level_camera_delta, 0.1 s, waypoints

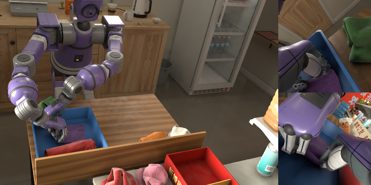R -225 895 995, 11 99 5, 92 -12 38, 0, tips 14 38 125, 22 50 126, 4 51 125, -12 47 121. L -263 895 1082, 14 99 -4, 92 -12 38, 0, tips 13 -40 125, 23 -50 126, 5 -52 127, -13 -48 122. Base. Camera 927, 8 52 85, 99 -16 0

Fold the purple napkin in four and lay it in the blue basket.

R494499497498499504500t502522491i497488495m501494497r500500500 L494500497498500504500t504479493i496511495m500508496r500501499 B500499500
